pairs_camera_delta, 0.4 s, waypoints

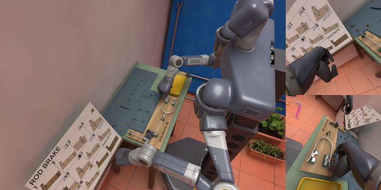R 146 11 1252, -1 66 75, -56 62 -55, 3, tips 18 33 107, 19 58 108, 7 45 63, -10 42 56, -22 42 51. L -80 325 958, 1 64 76, 92 30 -26, 3, tips 18 -34 106, 18 -60 108, 7 -44 74, -10 -40 66, -22 -39 60. Base. Camera 1005, 0 -65 -76

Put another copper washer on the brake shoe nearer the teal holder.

R: position x=+3 y=+5 z=+0 rotation rx=-0.2 ry=+0.0 rz=-0.5 grip=-3 thumb thumb_x=+1 thumb_y=+4 thumb_z=-3 index index_x=+1 index_y=-6 index_z=-3 middle middle_x=+0 middle_y=+0 middle_z=+0 ring ring_x=+0 ring_y=+0 ring_z=+0 little little_x=+1 little_y=+0 little_z=+0 | L: position x=+0 y=+0 z=+0 thumb thumb_x=+0 thumb_y=+0 thumb_z=+0 index index_x=+0 index_y=+0 index_z=+0 middle middle_x=+0 middle_y=+0 middle_z=+0 ring ring_x=+0 ring_y=-1 ring_z=-1 little little_x=+0 little_y=+0 little_z=+0 | base forward=+0 left=+0 turn_left=+0.0
